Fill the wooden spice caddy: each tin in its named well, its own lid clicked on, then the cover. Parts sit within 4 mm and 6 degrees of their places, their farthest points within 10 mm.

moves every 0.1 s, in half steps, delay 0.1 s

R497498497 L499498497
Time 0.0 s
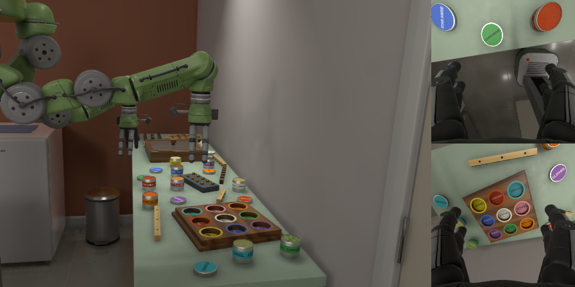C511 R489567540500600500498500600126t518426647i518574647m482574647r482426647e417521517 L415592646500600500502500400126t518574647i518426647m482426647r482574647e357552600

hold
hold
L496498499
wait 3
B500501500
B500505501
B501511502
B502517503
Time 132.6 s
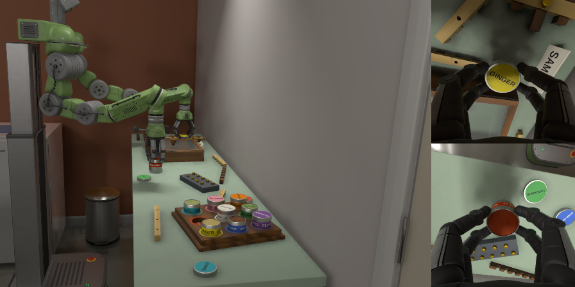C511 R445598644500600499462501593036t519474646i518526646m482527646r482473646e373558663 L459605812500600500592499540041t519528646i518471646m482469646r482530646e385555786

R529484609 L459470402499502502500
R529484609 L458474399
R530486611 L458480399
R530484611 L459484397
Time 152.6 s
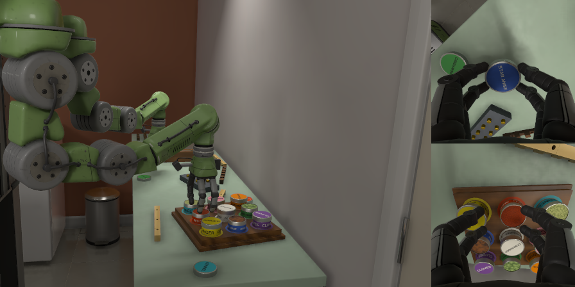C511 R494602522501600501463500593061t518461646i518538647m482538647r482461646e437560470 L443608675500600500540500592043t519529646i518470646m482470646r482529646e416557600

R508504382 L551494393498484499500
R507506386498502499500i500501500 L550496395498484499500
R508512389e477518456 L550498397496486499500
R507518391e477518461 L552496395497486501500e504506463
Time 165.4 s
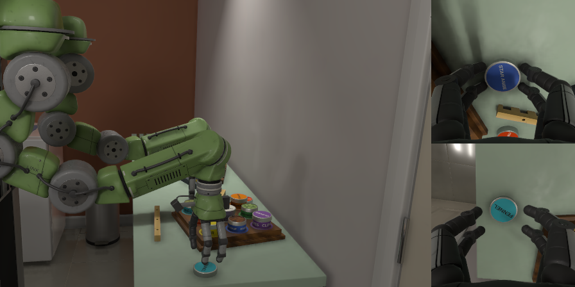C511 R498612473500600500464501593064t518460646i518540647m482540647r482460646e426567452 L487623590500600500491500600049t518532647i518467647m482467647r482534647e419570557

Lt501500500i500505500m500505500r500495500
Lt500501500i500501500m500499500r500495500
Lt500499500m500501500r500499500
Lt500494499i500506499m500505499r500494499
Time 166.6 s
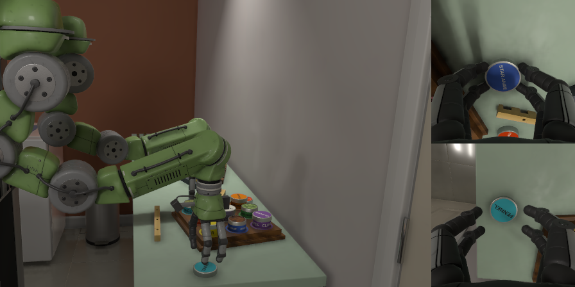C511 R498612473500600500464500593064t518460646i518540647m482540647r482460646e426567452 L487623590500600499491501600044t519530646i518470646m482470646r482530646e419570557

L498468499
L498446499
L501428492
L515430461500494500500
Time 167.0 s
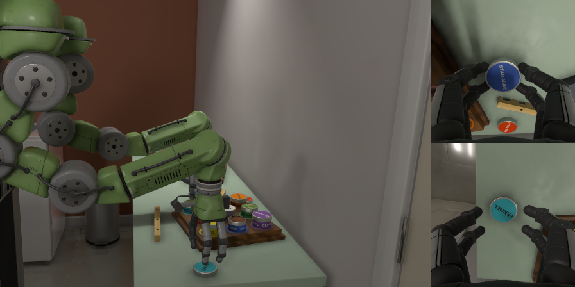C511 R498612473500600500464501593064t518460646i518540647m482540647r482460646e426567452 L488613590500600500491500600044t519530647i518470646m482470646r482530646e419565557

L533444427500490500500
L545460405500488500500
L547472398500488500500
L545486397499488502500
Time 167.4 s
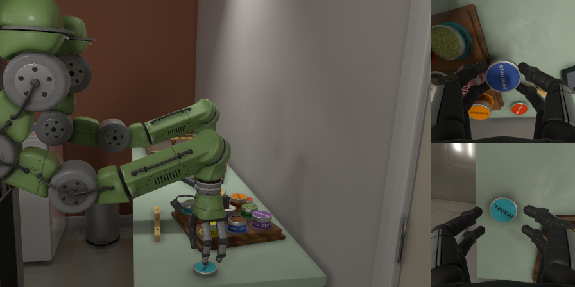C511 R498612473500600499464501593064t518460646i518540647m482540647r482460646e426567452 L496604573500600500483500599044t519530647i518470646m482470646r482530646e423558553

L546494395500488500500
L548498396498488499500e539490473
L548498396498488499500e542492470
L548498396498488499500e545488467
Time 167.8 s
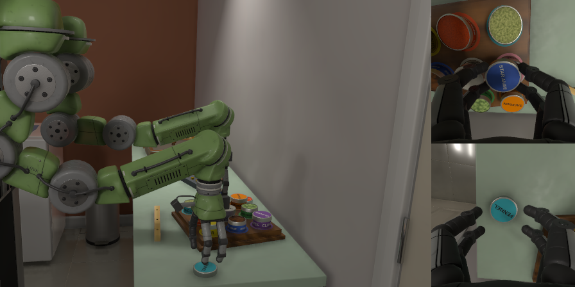C511 R498612473500600499464501593064t518460646i518540647m482540647r482460646e426568452 L506604551499600500474499597044t519530647i518470646m482470646r482530646e431556547

L547498393499488497500e546484465
L546500395499488497500e549482462
L545500399500488500500e550480460
L536500419500490500500e543484466
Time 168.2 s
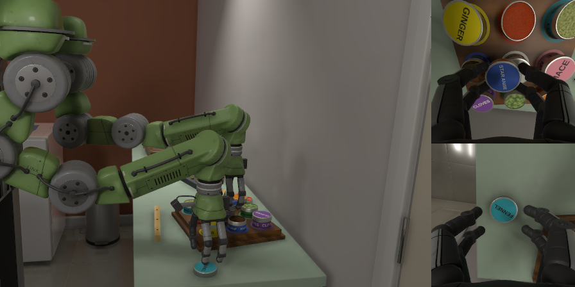C511 R498612473500600500464501593064t518460646i518540647m482540647r482460646e426568452 L516604529499600501466499594044t519530647i518470646m482470646r482530646e441552539

L525502445499492497500
L511504474
hold
L497498501
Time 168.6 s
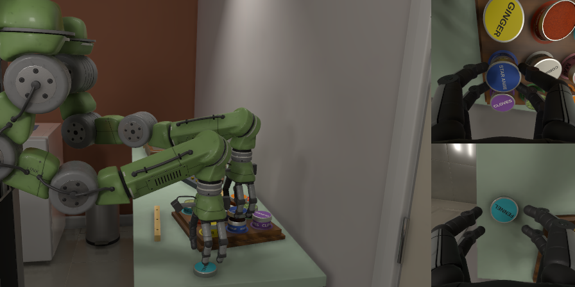C511 R498612472500600500464500593064t518460646i518540647m482540647r482460646e426568452 L520604522500600501462499593044t519530647i518470646m482470646r482530646e444551535

hold
hold
hold
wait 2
L497498503
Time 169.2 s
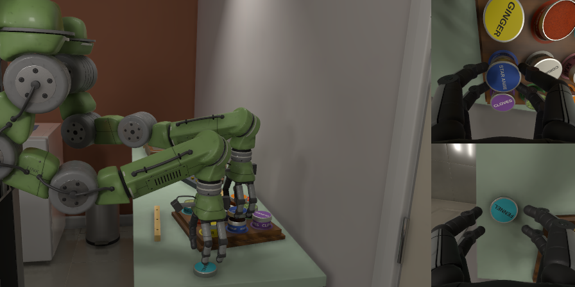C511 R498612473500600500464500593064t518460646i518540647m482540647r482460646e426568452 L520604522500600500463500593044t519530647i518470646m482470646r482530646e444551536

hold
hold
hold
L499512497
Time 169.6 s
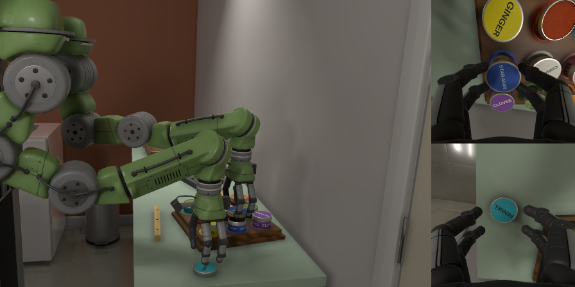C511 R498612473500600500464500593064t518460646i518540647m482540647r482460646e426568452 L520604522500600500463500593044t519530647i518470646m482470646r482530646e444551536

L499522497
L499524497
L498518499
L498514499
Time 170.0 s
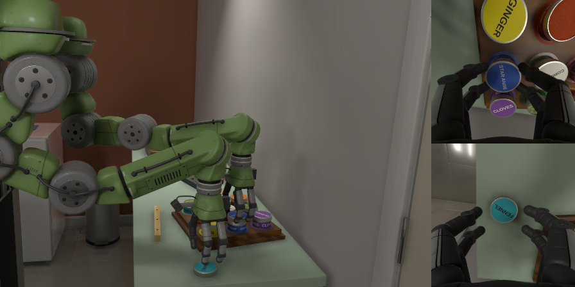C511 R498612473500600500464500593064t518460646i518540647m482540647r482460646e426568452 L520609522500600500463500593044t519530647i518470646m482470646r482530646e444553535

L497512501
hold
hold
hold
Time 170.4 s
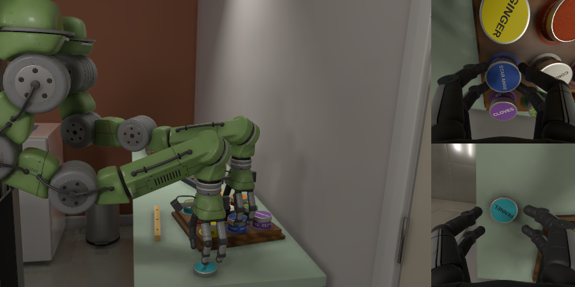C511 R498612473500600500464500593064t518460646i518540647m482540647r482460646e426568452 L520610522500600500463500593044t519530646i518470646m482470646r482530646e444553535

Lt499493498i501509498m501510498r501490498
Lt500498500i500503500m500503500r500497500
Lt500501500i500499500m500499500r500501500
Lt500501500i500499500m500499500r500501500
Lt500502500i500499500m500498500r500502500
Lt500502500i500498500m500498500r500502500
Lt500506500i500494500m500494500r500506500
Lt500508500i500491500m500492500r500509500
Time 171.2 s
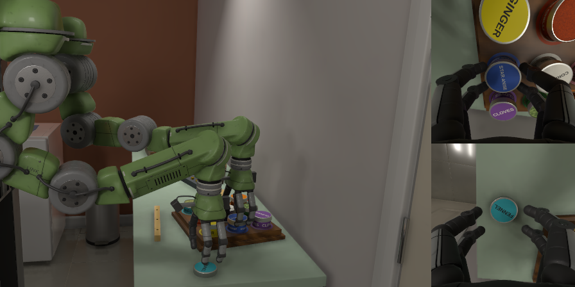C511 R498612473500600500464500593064t518460646i518540647m482540647r482460646e426568452 L520611522500600500463500593050t519533647i518467646m482467647r482533646e444554536

Li500494500r500507500
hold
Lr500501500
L498498499
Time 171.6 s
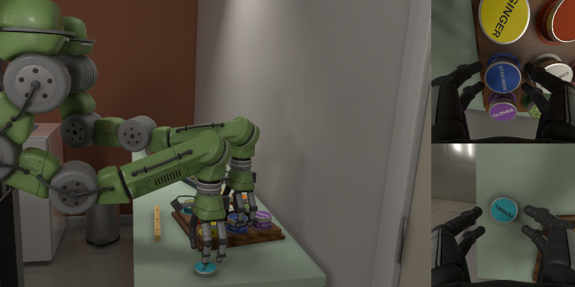C511 R498612473500600500464500593064t518460646i518540647m482540647r482460646e426568452 L520611522500600500463500593064t519540647i518460646m482460647r482540646e444554536

L498494499
L498478499
L496462507502500501500
L481462536515500507500
L470476564526500511500
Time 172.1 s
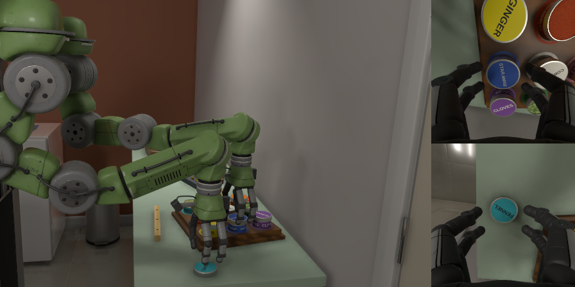C511 R498612473500600500464500593064t518460646i518540647m482540647r482460646e426568452 L520606523500600502463498593064t519540647i518460646m482460647r482540646e444550536

L476496553522500510500
L490514524
L498528506
L497534501
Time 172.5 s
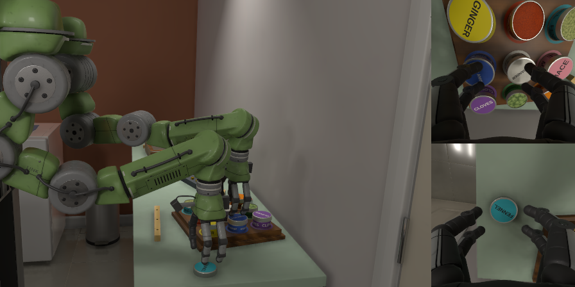C511 R498612473500600500464500593064t518460646i518540647m482540647r482460646e426568452 L516606531494599513463485592064t519541647i518461646m482460646r482540646e444551536

L496540501i500498501
L494546504m500497501
L494544506i500494502m500495502
L493540508i500492503m500493503
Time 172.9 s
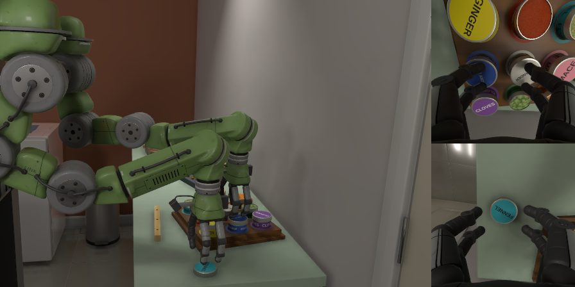C511 R497612472500600500464500593064t518460646i518540647m482540647r482460646e426568452 L517607530497599511463489592059t519541647i518465644m482465644r482540646e444552537

L493526508i500491504m500492503
L494510506i500489504m500491503
L494494504i500489504m500491503
L497482508505498504500m500492502
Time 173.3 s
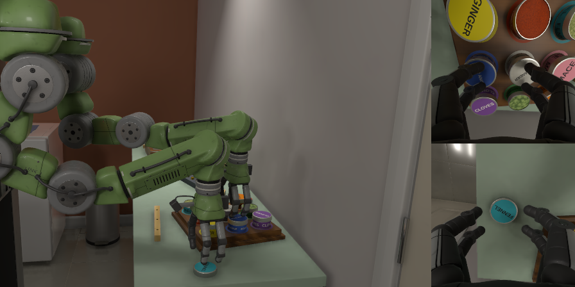C511 R498612473500600500464500593064t518460646i518540647m482540647r482460646e426568452 L516606531496599511463488592063t519541647i518462646m482461646r482540646e443551537

L506472540502490501500i500492501
L516468577499482497500i500499500m500501500
L518482601497478497500i500504498m500504499
L522496609497478497500i500506498m500505499
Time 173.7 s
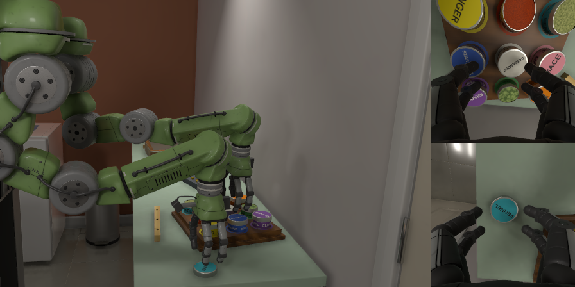C511 R498612472500600500464500593064t518460646i518540647m482540647r482460646e426568452 L519601542494599510455488589070t519540647i518454648m482456648r482540646e446547542

L524506611497478497500
Re502498501 L524506610495478496500e529502552
L523506607495478496500
L523504607497478495500
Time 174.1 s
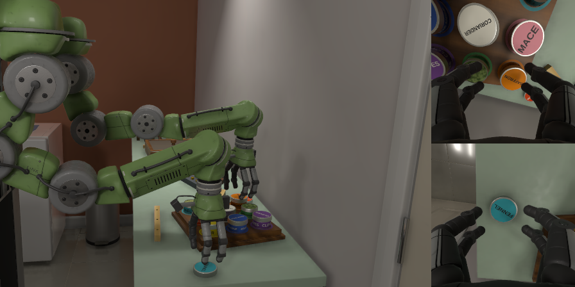C511 R498612473500600500464500593064t518460646i518540647m482540647r482460646e426567452 L524603564495600506442492581065t519540647i518460646m482459647r482540646e451547553

L523502607497478495500
L523508607496478494500
L522522598496478494500
L517538586497478495500
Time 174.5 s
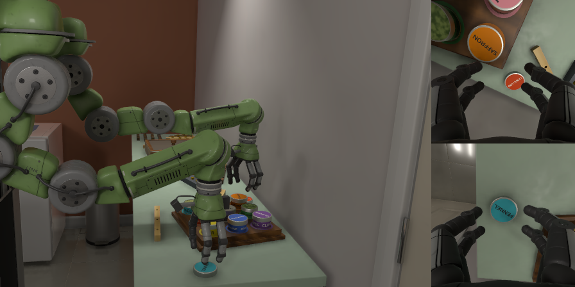C511 R498612473500600500464500593064t518460646i518540647m482540647r482460646e426567452 L529604586497600501429497571065t519540647i518460646m482460647r482540646e458544565

L512544563499482496500
L507538541499486496500
L502522518
L499506504501498496500
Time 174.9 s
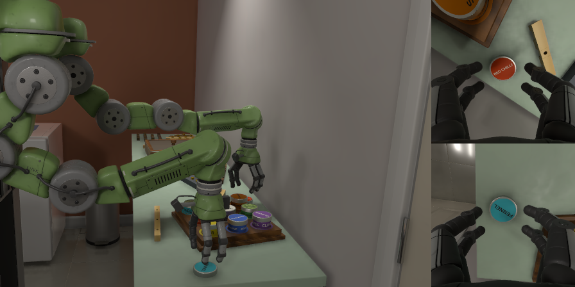C511 R498612473500600499464501593064t518460646i518540647m482540647r482460646e426567452 L532613599498600499421499561065t519541647i518460646m482460647r482540646e461544571

hold
hold
hold
L499500497
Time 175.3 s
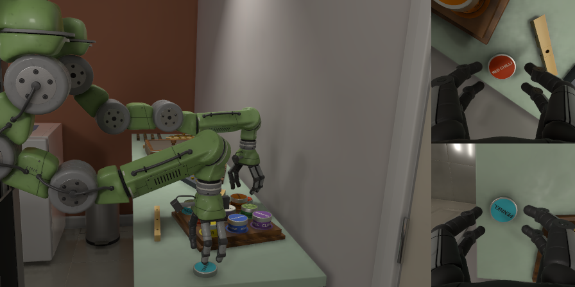C511 R498612473500600500464500593064t518460646i518540647m482540647r482460646e426567452 L532613599500600500421500562065t519541647i518460646m482460647r482540646e460545571

L499514497t500495500i500505500m500505500r500495500e506492500
L499540496
L499552496t500495500i500505500m500505500r500495500
L499548497t500495500i500505500m500505500r500495500
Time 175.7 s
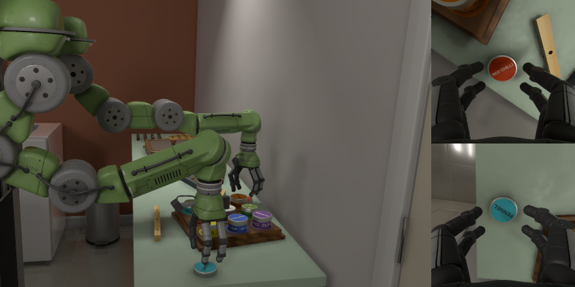C511 R498612473500600499464501593064t518460646i518540647m482540647r482460646e426567452 L532618598499600500421500562057t519536647i518463646m482463647r482536646e461545571

L499528497t500495500i500505500m500505500r500495500
Lt500495500i500505500m500505500r500495500
Lt500495500i500505500m500505500r500495500
Lt500499500i500501500m500505500r500495500
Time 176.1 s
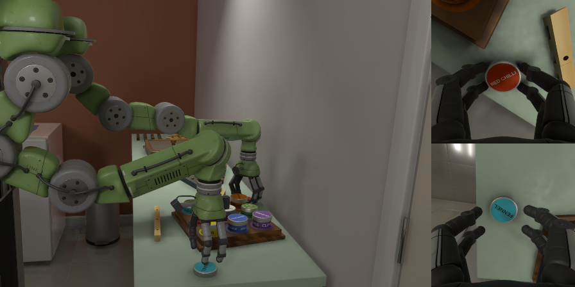C511 R498612473500600500464501593064t518460646i518540647m482540647r482460646e426567452 L533623598500600500421500562047t519531647i518468646m482467647r482531646e461547571

L496502501t500498499i500503499m500504499r500497499
Lt500494498i500509498m500509498r500493498
Lt500490498i500514497m500514497r500488497
Li500514497m500514497r500487497
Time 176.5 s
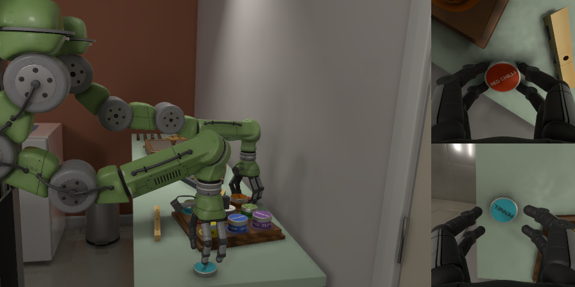C511 R498612473500600500464500593064t518460646i518540647m482540647r482460646e426567452 L533623598500600500421500562043t519529646i518470646m482469646r482529646e461547571

hold
L494500498
L494498498
L496490499e496508499
L496476499e496506499
L498454499e496494499
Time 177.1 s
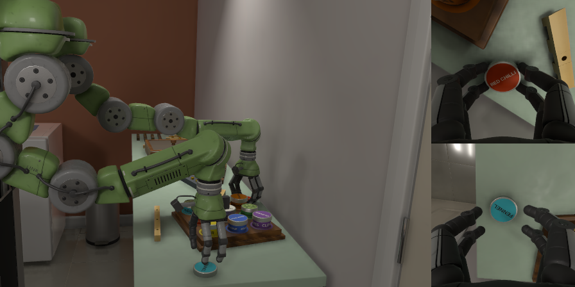C511 R498612473500600500464500593064t518460646i518540647m482540647r482460646e426567452 L532622598500600500421500562043t519529647i518470646m482469646r482529646e461548571

L499432497e502480501
L487424481500504500500
L467426449500512500500
L447444419499520502500
